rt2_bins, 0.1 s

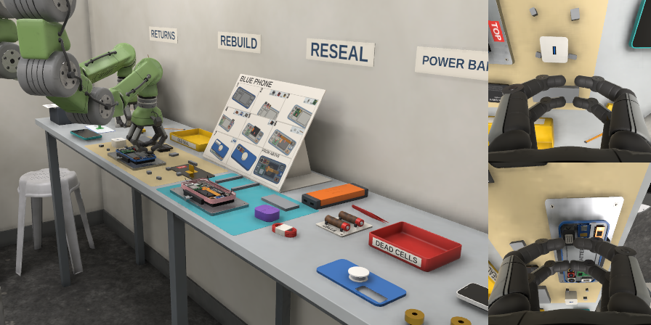R 449 103 38, 0 14 -99, -100 1 0, 11, tips 18 -13 131, 18 13 132, -18 7 128, -18 -8 128. L 503 362 59, 0 0 -100, -2 100 0, 11, tips 18 14 131, 18 -13 130, -18 -13 130, -18 13 131. Base. Camera -260 -1421 485, 56 78 -28, 81 -58 0

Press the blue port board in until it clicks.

0 128 128 126 128 128 127 255 128 128 128 128 128 128 128 128 128 128 128 128 128 128 128 128 128 128 233 128 128 128 128 128 128 128 128 128 128 128 128 128 128 128
